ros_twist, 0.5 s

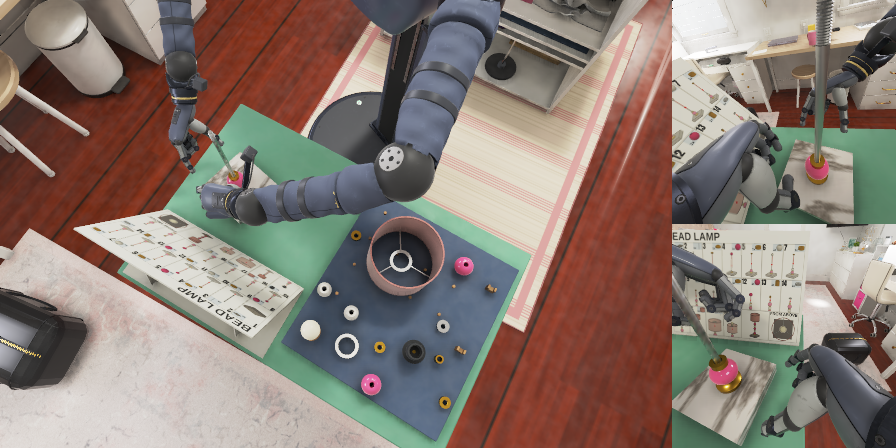R 571 -48 69, -13 56 -82, 97 23 0, 59, tips 15 -4 125, 15 97 125, 6 43 75, -10 41 66, -22 39 59. L 579 98 128, -27 -33 -91, -77 64 0, 23, tips 17 -20 106, 16 -73 108, 6 -44 73, -10 -41 63, -21 -39 58. Base. Camera 602 554 1081, -18 -24 -95, -80 60 0

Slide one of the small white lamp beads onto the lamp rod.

right_twist: {linear: {x: 0.000, y: 0.000, z: 0.000}, angular: {x: 0.00, y: 0.00, z: 0.00}}
right_gripper: {position: 0.059}
right_thumb: {thumb_x: 0.000, thumb_y: 0.000, thumb_z: 0.000}
right_index: {index_x: 0.000, index_y: 0.000, index_z: 0.000}
right_middle: {middle_x: 0.000, middle_y: 0.000, middle_z: 0.000}
right_ring: {ring_x: 0.000, ring_y: 0.000, ring_z: 0.000}
right_little: {little_x: 0.000, little_y: 0.000, little_z: 0.000}
left_twist: {linear: {x: -0.001, y: 0.000, z: 0.000}, angular: {x: 0.00, y: 0.00, z: 0.00}}
left_gripper: {position: 0.023}
left_thumb: {thumb_x: 0.000, thumb_y: 0.000, thumb_z: 0.000}
left_index: {index_x: 0.000, index_y: 0.000, index_z: 0.000}
left_middle: {middle_x: 0.000, middle_y: 0.000, middle_z: 0.000}
left_ring: {ring_x: 0.000, ring_y: 0.000, ring_z: 0.004}
left_little: {little_x: 0.000, little_y: 0.000, little_z: 0.000}
cmd_vel: {linear: {x: 0.000, y: 0.000}, angular: {z: 0.000}}
